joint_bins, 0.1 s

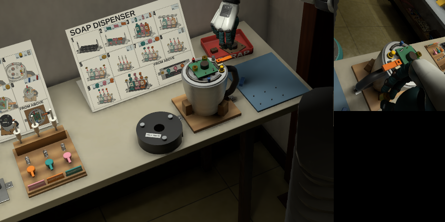R joints 10 63 86 97 -91 -72, 375 -479 997, -6 -2 -100, 32 95 -4, 7, tips 15 37 123, 24 60 125, 6 58 124, -10 43 56, -22 42 51. Torso joints 452. Base. Camera 202 1001 2150, 19 -69 -70, -98 -20 -7

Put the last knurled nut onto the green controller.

136 120 136 124 118 133 0 128 128 128 128 128 128 128 128 128 128 128 128 128 128 128 128 128 128 128
